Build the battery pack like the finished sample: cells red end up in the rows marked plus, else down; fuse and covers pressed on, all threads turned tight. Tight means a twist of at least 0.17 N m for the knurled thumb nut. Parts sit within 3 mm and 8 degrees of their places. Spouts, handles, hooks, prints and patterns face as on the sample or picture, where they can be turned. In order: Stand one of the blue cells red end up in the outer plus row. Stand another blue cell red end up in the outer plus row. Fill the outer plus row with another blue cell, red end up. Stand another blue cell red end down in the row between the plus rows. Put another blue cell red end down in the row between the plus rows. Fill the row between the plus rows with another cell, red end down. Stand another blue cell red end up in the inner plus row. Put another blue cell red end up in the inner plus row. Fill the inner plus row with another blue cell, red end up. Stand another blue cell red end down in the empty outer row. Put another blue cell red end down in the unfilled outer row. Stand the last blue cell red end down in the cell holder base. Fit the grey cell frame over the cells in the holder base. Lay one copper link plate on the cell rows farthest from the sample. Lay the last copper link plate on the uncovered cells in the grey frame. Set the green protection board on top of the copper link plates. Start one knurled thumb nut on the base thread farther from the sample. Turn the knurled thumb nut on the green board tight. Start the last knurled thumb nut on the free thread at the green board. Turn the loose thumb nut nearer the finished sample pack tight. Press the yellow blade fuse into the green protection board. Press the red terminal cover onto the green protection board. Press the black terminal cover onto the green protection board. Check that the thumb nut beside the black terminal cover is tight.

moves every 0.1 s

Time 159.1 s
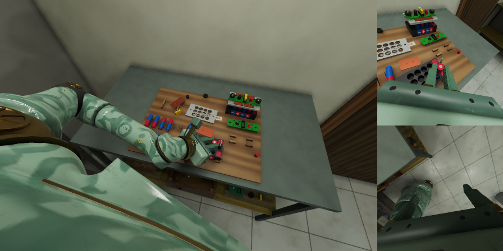C555 R632621233500600499584500446110e601594175 L525627315571557540549500413017e422578323 E532555

hold
hold
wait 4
L500500499
L499502499
L499504499
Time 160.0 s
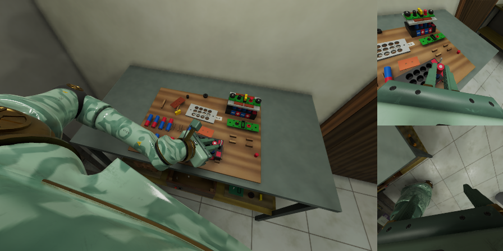C555 R632621233500600499584500446110e601594175 L525628315572557541549500413017e422579323 E532555

L499505499
L500506499
L500506500
L499505500
L499505500
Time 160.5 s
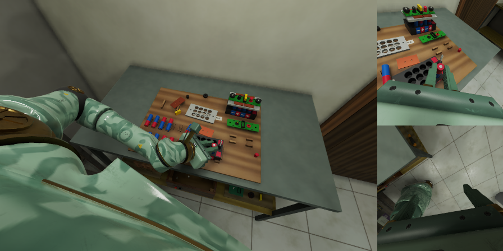C555 R632621233500600499584500446110e601594175 L524631315572557541549499413017e422580322 E532555

L500506500
L500506500
L500505499
L499505499
L499505500
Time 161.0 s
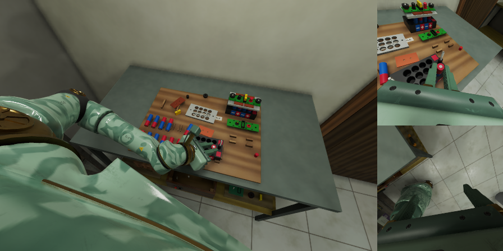C555 R632621233500600499584500446110e601594175 L524634315572557541549500413017e422581321 E532555

L500505500
L500504500
hold
hold
hold
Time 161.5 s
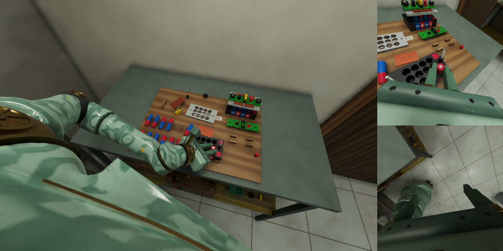C555 R632621233500600499584500446110e601594175 L524636315572557541549500413017e422582320 E532555

L500499500500500499510
L500499500500500499505
L499500500
hold
L498496499500500501500
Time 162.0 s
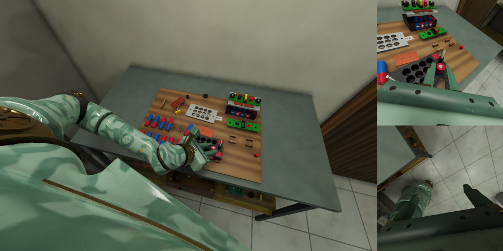C555 R632621233500600499584500446110e601594175 L524636315572556541549499413022e422582320 E532555

L494489496e497493503
L482490498499497502500e488490501
L464498505496490503500e477489495
L449504509493484505503e469487490
L441506512492481506500e467482489
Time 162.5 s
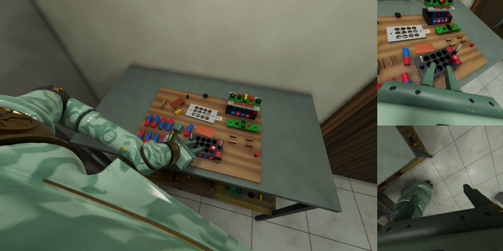C555 R632621233500600499584500446110e601594175 L507634317561564547563497423025e413577319 E532555

L439507512492479506500e468479489
L437508513492479506500e469475489
L438508513492479507500
L438507512492479507500
L440508512493480506500
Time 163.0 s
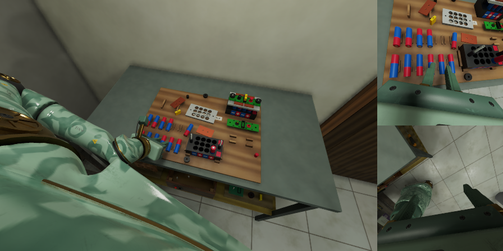C555 R632621233500600499584500446110e601594175 L477637323535576555586496450025e396563313 E532555

L442509511493481506500
L453510509494484505500
L469510506496489504500
L483509503497494503500
hold
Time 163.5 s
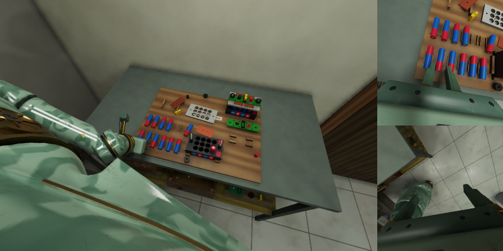C555 R632621233500600499584500446110e601594175 L455643328514583553596500473025e390554310 E532555

hold
hold
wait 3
L500503500
L500506501
L501510501
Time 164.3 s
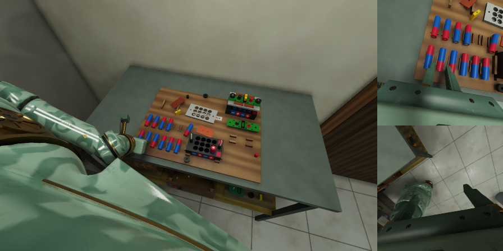C555 R632621233500600499584500446110e601594175 L455644328514583553596501473025e391555311 E532555

L501513501
L501512501
L501508500
L500504500
L499501500500500500475
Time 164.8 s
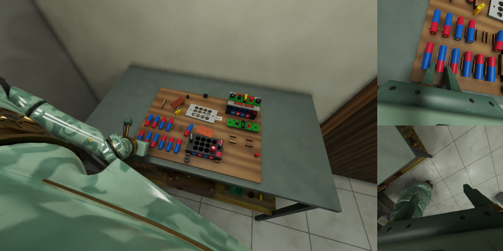C555 R632621233500600499584500446110e601594175 L456649328514583553596501473025e392559311 E532555

hold
hold
hold
L500498499
L501490499499499500500
L504480499496498499500
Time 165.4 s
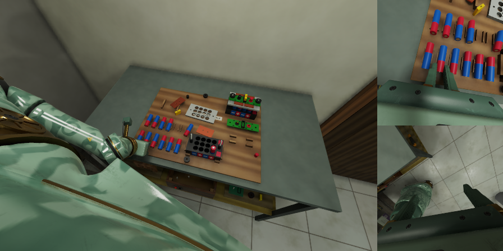C555 R632621233500600499584500446110e601594175 L456648328514584553597500474017e392557311 E532555

L512468499487494498500
L521461498478491497500
L533465501474490497500
L544472505472490496500e521505522
L552481509472490495500
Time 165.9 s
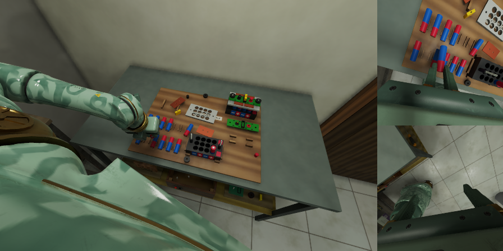C555 R632621233500600499584500446110e601594175 L469631329512597520599489492017e395552316 E532555

L556488512473490495500
L558492510472489496500
L557492506472489496500
L554492499472489496500
L550492492472489495500
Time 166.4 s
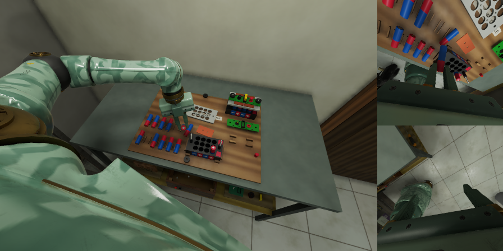C555 R632621233500600499584500446110e601594175 L499626332520594472597485519017e419562330 E532555

L545492485472489495500
L541493479472489496500
L538496477472489496500
L535500479473489496500
L525506485478491496500
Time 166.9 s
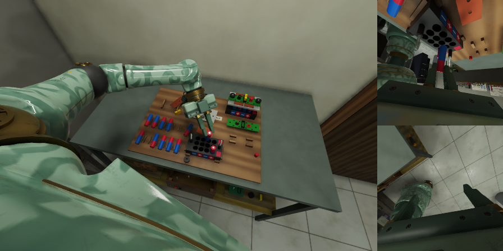C555 R632621233500600499584500446110e601594175 L522623323536567435590495544017e437571332 E532555

L515512492485493497500
L507509497493496499500
L502503499498499500500
hold
L499500499
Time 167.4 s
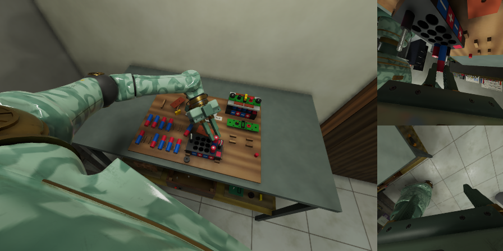C555 R632621233500600499584500446110e601594175 L526626321541556428587500550017e441575330 E532555

hold
hold
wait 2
L499501500
L499502500
L500504500499500499500
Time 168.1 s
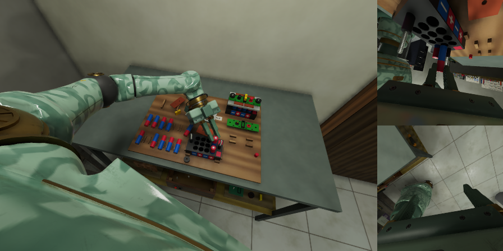C555 R632621233500600499584500446110e601594175 L526627321541556428587500550017e441576330 E532555

L500505500
L500505500
L499505500
L499506500
L499506500
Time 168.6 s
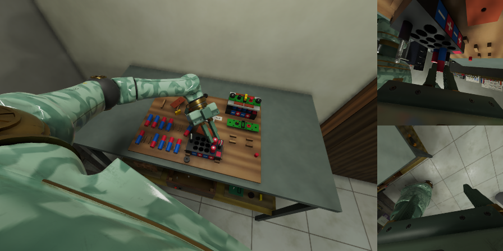C555 R632621233500600499584500446110e601594175 L526631321542555428587500550017e442577329 E532555

L500505500
L500505500
L500505499
L500505499
L500505500
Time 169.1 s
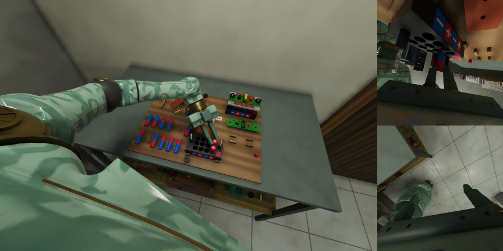C555 R632621233500600499584500446110e601594175 L526634321542555428587500550017e443579329 E532555

L500505500
L500504500
hold
hold
L499499500501500500510
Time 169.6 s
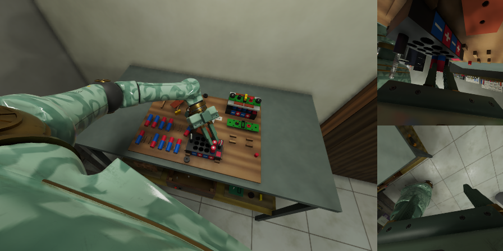C555 R632621233500600499584500446110e601594175 L526635321542555428587500550017e444580328 E532555

L499499500500500500505
hold
L498495502500500500500
L496488507501501500500
L488487512508503501500
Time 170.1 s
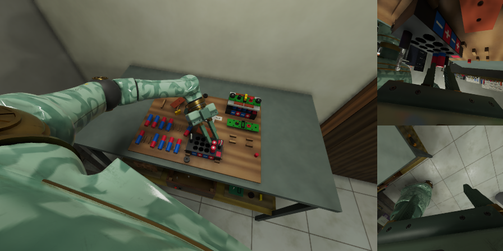C555 R632621233500600499584500446110e601594175 L525632323541557429587499549022e443578329 E532555

L477492516518507503503
L468498520525509504500
L465504523527510504500
L464507524528511504500
L463508524528511504500
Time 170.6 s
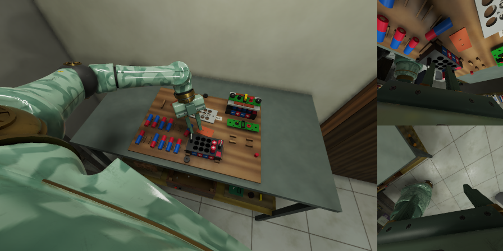C555 R632621233500600499584500446110e601594175 L507633335526587458595486528025e430569331 E532555

L462508522528511504500
L460508520528511504500
L459507518528511504500
L459506516528510505500
L458506513529510505500
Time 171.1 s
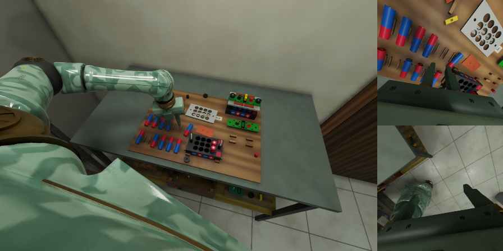C555 R632621233500600499584500446110e601594175 L485637345515599504599485501025e412562326 E532555

L456505512529511504500
L456505511529511504500
L457506510529510504500
L464507508525509504500
L475508506519507503500
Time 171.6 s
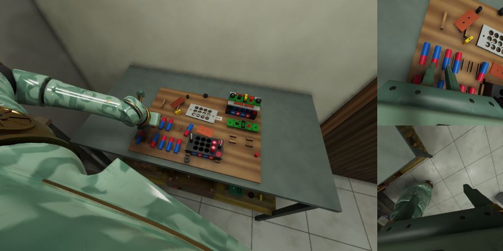C555 R632621233500600499584500446110e601594175 L464641350513587548597498477025e396556316 E532555

L486507505512505502500
hold
hold
hold
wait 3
L500503500
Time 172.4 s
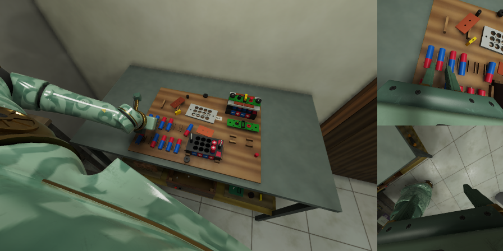C555 R632621233500600499584500446110e601594175 L462642350514583553597500474025e395556314 E532555

L500507500
L500511501
L500513502
L500512501
L500508500
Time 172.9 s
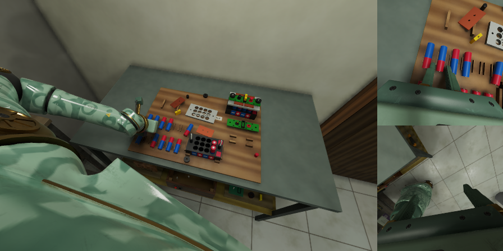C555 R632621233500600499584500446110e601594175 L462648351514583553597500474025e396559315 E532555

L500504500
L500501500500500500475
hold
hold
hold
L500498500
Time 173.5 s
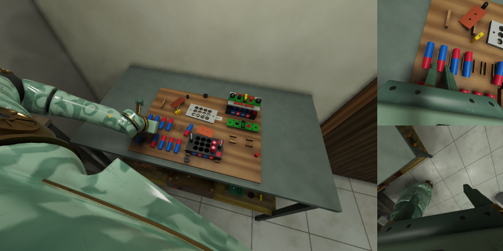C555 R632621233500600499584500446110e601594175 L462649351514584553597500474017e397560315 E532555

L500492499
L503484498498499499500
L512478495489497499500
L524476491480495500500
L534478487474493500500
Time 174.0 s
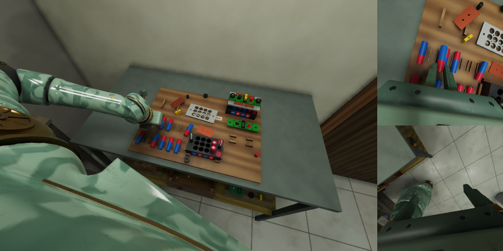C555 R632621233500600499584500446110e601594175 L469640348512592536598495480017e397557317 E532555

L542482484471493500500e530507523
L545484483470493500500
L547485482470493499500
L547485482470493499500
L546485483471492500500
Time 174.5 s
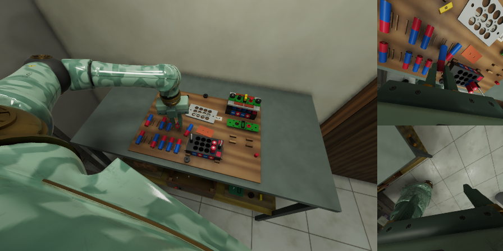C555 R632621233500600499584500446110e601595175 L493632339510598484599489499017e417562329 E532555

L546485483471492500500
L546485482470493499500
L545486482471493499500
L545487482471492499500
L542491483472492499500
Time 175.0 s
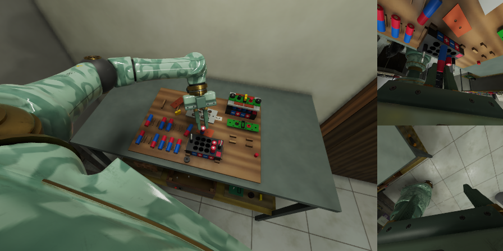C555 R632621233500600499584500446110e601594175 L517625330516576437598494518017e442567335 E532555

L538497485473493499500
L527504489479494500500
L514509494487496500500
L505507498e510511494
L501503500499499500500
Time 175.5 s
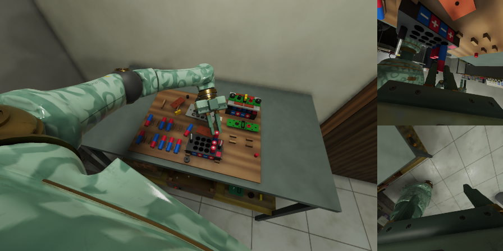C555 R632621233500600499584500446110e601594175 L528627326521556420597500526017e459573332 E532555

hold
hold
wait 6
L499501500
L499503500499500500500
L500505499e504506496
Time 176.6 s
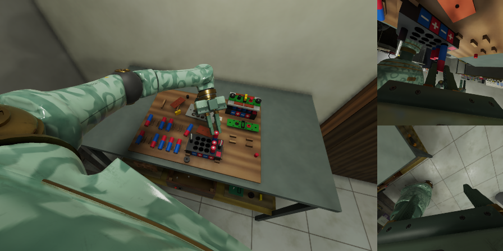C555 R632621233500600499584500446110e601594175 L527627326522556420597500526017e459574331 E532555

L500506499e503507496
L500506499e503506497
L500505500e503504497
L500505500e503504497
L500505500e502504497
